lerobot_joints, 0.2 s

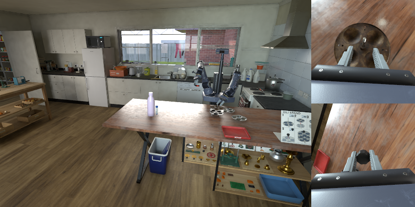R joints 34 1 27 93 -37 50 -112, 498 -404 359, 55 -26 -80, -79 -46 -40, 30. L joints -26 57 -11 73 38 29 110, 632 -99 140, 35 -58 -74, -86 -52 0, 48. Torso joints 594. Base. Camera 2769 -565 894, -93 -15 -34, -16 99 0
{"right_j1.pos": 34.0, "right_j2.pos": 0.9, "right_j3.pos": 27.5, "right_j4.pos": 93.4, "right_j5.pos": -36.6, "right_j6.pos": 49.6, "right_j7.pos": -111.8, "right_grip.pos": 27, "left_j1.pos": -26.2, "left_j2.pos": 57.0, "left_j3.pos": -11.4, "left_j4.pos": 72.9, "left_j5.pos": 37.9, "left_j6.pos": 29.3, "left_j7.pos": 109.6, "left_grip.pos": 44, "t1.pos": 593.7, "forward.pos": 0.0, "left.pos": 0.0, "turn_left.pos": 0.0}

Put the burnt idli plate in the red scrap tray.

{"right_j1.pos": 34.0, "right_j2.pos": 0.8, "right_j3.pos": 27.4, "right_j4.pos": 93.4, "right_j5.pos": -36.5, "right_j6.pos": 49.6, "right_j7.pos": -111.8, "right_grip.pos": 0, "left_j1.pos": -26.2, "left_j2.pos": 60.3, "left_j3.pos": -11.0, "left_j4.pos": 70.0, "left_j5.pos": 38.2, "left_j6.pos": 28.6, "left_j7.pos": 109.8, "left_grip.pos": 33, "t1.pos": 593.8, "forward.pos": 0.1, "left.pos": 0.0, "turn_left.pos": 0.0}
